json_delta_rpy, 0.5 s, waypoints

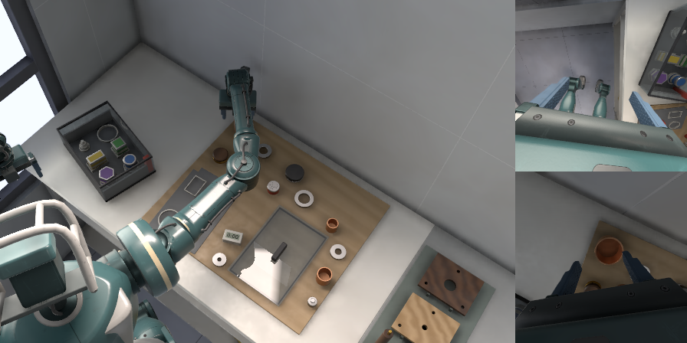R 398 -706 892, 11 -7 -99, -59 -81 -1, 75. L 463 -42 1028, 0 0 -100, 0 -100 0, 110. Base. Camera -497 -93 2386, 40 -31 -86, -58 -81 3

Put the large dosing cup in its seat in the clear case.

{"right": {"position": {"x": -2.3, "y": -17.9, "z": -14.5}, "rotation": {"roll": -0.6, "pitch": -0.3, "yaw": -0.5}}, "left": {"position": {"x": 0.1, "y": 0.0, "z": -0.1}}, "base": {"forward": 0.0, "left": 0.2, "turn_left": 0.0}}
